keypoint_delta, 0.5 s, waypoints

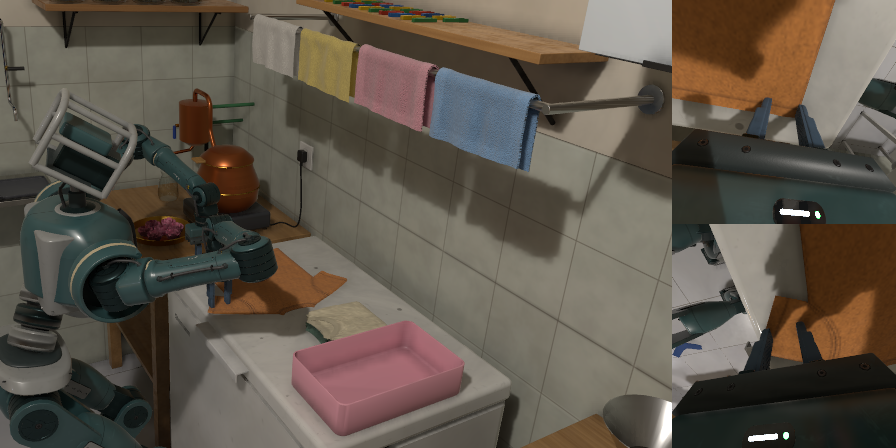R -237 912 1594, 1 100 -1, 84 0 54, 34. L -309 912 1814, 1 100 -1, -85 0 -52, 34. Base. Camera 927, 3 39 92, 100 -8 0

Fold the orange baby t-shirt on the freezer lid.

R501503502506501502496501496 L501503501505500502494500496 B500500500
